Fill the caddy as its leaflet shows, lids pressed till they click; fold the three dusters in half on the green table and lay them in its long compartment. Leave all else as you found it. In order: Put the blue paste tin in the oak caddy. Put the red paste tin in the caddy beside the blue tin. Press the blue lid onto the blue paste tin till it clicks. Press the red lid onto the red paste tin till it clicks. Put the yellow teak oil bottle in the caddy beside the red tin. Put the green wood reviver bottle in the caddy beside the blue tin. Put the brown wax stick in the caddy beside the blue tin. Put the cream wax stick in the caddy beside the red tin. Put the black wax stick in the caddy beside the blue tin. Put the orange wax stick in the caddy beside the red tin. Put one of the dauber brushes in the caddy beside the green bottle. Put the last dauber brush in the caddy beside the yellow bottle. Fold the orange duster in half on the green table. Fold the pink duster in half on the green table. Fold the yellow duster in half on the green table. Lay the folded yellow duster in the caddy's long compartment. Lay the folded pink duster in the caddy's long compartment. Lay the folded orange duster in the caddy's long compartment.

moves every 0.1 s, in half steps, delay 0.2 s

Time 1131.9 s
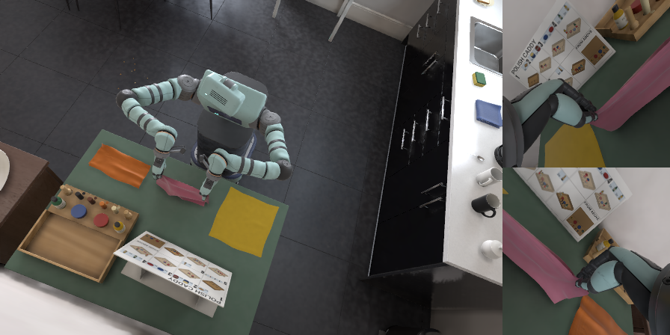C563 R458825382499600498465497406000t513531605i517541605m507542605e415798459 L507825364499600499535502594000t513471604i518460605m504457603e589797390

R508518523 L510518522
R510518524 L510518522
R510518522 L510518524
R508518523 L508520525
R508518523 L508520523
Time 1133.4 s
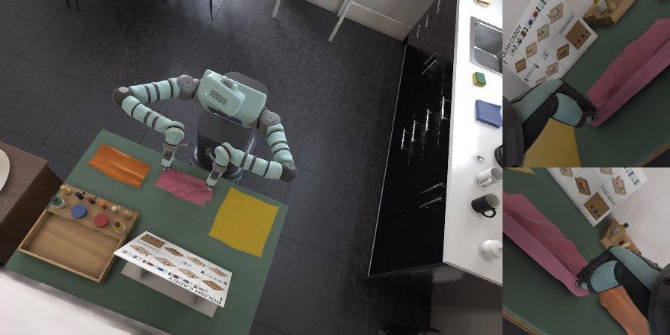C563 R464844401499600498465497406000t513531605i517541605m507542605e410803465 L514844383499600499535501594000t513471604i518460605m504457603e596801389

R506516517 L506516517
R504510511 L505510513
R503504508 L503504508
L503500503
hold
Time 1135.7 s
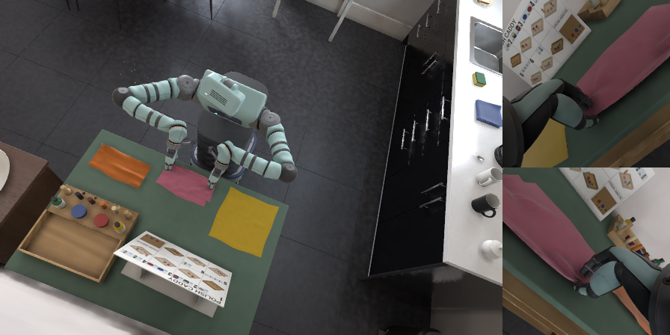C563 R467850407499600499466499406018t513524604i517555605m504555605e409804466 L516850389500600499535501594018t513476605i518446605m504445606e596802389

R501470502t500483500i500516500m500516500 L501468502t500515499i500484500m500485499
R500460500t500483500i500516500m500516500 L500458500t500517499i500483500m500483499
R499458490 L497458491i500488500
R497464478500502500500 L496464476t500508500m500493500
R493474468 L495476466
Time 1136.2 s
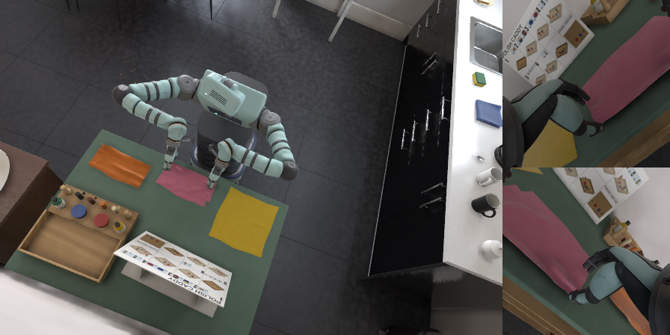C563 R466844406499600499466498406054t513506604i517573605m503573606e409801467 L516843388499600498535502594052t513493604i518428605m503428605e597799390

R493484462 L495484460i500499500
R492488458 L495488460
R492488458 L495488460
R493488460 L493488460
R493488462 L493488460498500501500
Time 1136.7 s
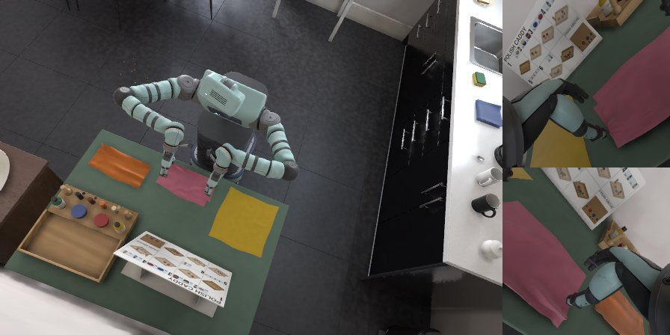C563 R464839396500600499465499406061t513502604i517576605m503576605e412800463 L514839378500600499535502594062t513498604i518424605m503423605e597799390

R491488461 L495488460
R493490460 L495488460
R494490464 L494488464
R494490470 L494490470
R495492480 L497492480
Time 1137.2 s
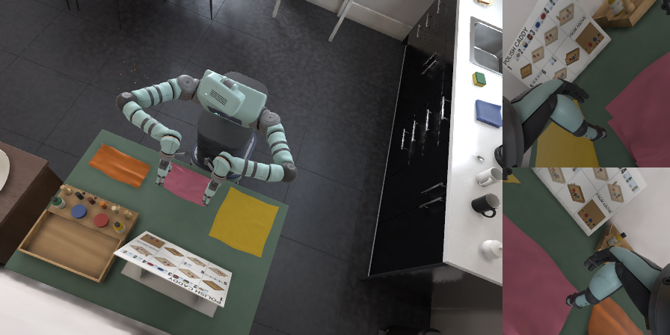C563 R462836384500600499465499406061t513502604i517576605m503576605e415802458 L512836366500600498535502594062t513498604i518424605m503423605e596801389

R499494490 L501494489
R501494496498500501500 L501496496
L500496500
hold
hold
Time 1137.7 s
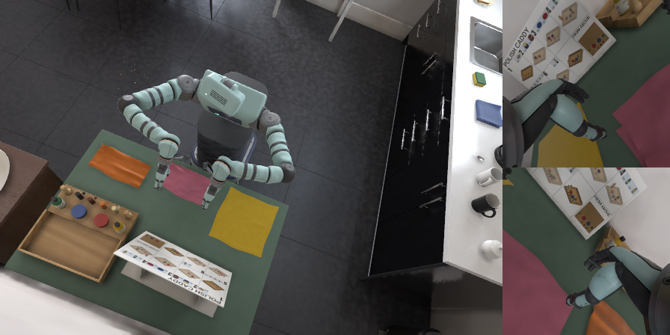C563 R461835380499600499465499406061t513502604i517576605m503576605e417803455 L512835361499600498535502594062t513498604i518424605m503423605e595802389

hold
B500506500
B500517500
B499528500
B499538500
B499547500
B499554500
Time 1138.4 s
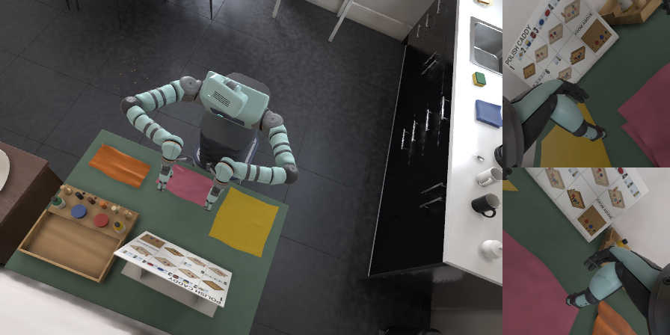C563 R467836378500600498465498406061t513502604i517576605m503576605e424803453 L517835359500600498535502594062t513498604i518424605m503423605e601802387

B499559500
B499563499
B499564499
B499563500
B499560501
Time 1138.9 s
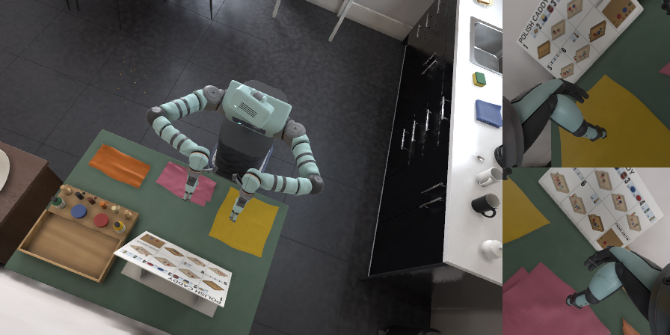C563 R496835368499600498465498406061t513502604i517576605m503576605e452803443 L546835349499600498535502594062t513498604i518424605m503423605e630802376

B499554500
B499546500
B499537500
B499527500
B500515500
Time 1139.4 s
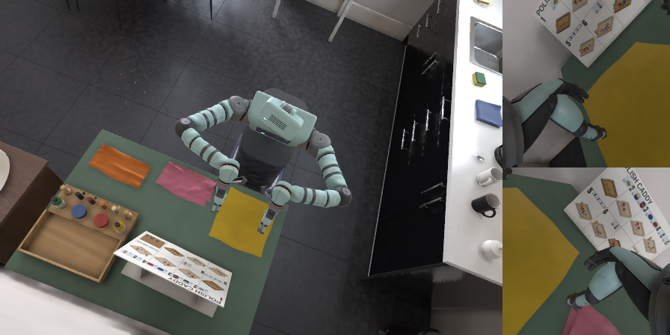C563 R524835357499600499465498406061t513502604i517576605m503576605e481803433 L574835338499600498535502594062t513498604i518424605m503423605e659802366

hold
R493498504
hold
hold
hold
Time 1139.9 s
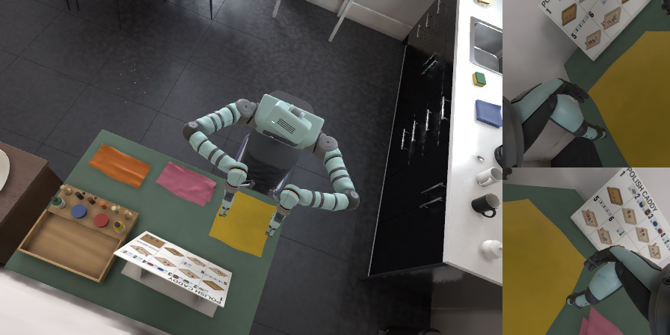C563 R532835354499600499465498406061t513502604i517576605m503576605e488803430 L583835335499600498535502594062t513498604i518424605m503423605e666802363

hold
hold
R499502503t500503500i500497500m500498500 L499500503t500498500i500501500m500502500
R501506502t500505501m500499500 L499506503t500496500i500502500m500501500
R501514502t500512500i500492500m500496499 L499516503t500487500i500508500m500504500
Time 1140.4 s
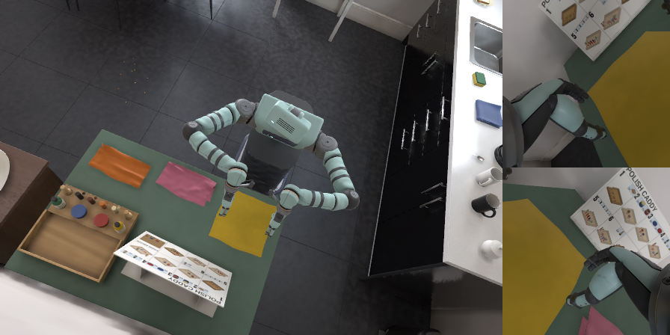C563 R533835354499600498465498406061t513502604i517576605m503576605e488803430 L583835335499600498535502594062t513498604i518424605m503423605e666802363

R499522503t500501500i500499500m500498500 L499522503t500498500i500501500m500501500
R497526503m500499500 L497524503i500500499m500501500
R499526503 L497526503i500498500
R499526503 L498526505
R498524501498500501500i500501500 L499526504
